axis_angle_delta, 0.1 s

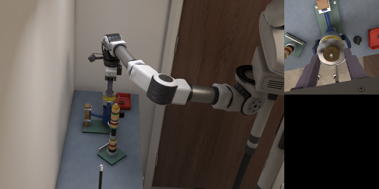R 787 -128 226, -1 0 -100, 18 -98 0, 45. Camera 544 1287 1189, 6 -82 -56, -98 -14 10

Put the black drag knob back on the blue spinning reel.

position: -0.3 -0.6 2.9; rotation: 0.00 0.00 1.00 5.1
